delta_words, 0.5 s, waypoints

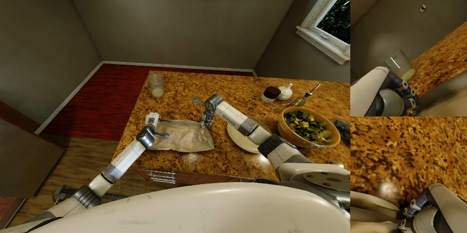R 184 664 432, -21 88 -42, 37 47 80, 0, tips 17 36 127, 21 48 125, 4 47 125, -12 47 122, -28 49 109. L -113 632 454, 7 83 56, -7 56 -82, 0, tips 19 -43 125, 25 -52 126, 8 -47 126, -10 -43 56, -22 -42 51. Base. Head -9 53. Camera 1597, 0 80 60, 100 0 0

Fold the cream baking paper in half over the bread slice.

R right 6 down 4 near 1 tipright 1t498499500i499497499m500498499r500500500l500501500 L left 7 away 2 ccw 1 tipleft 1t497480492i496512496m497510495r500500500l501501500 B500500500 E499500
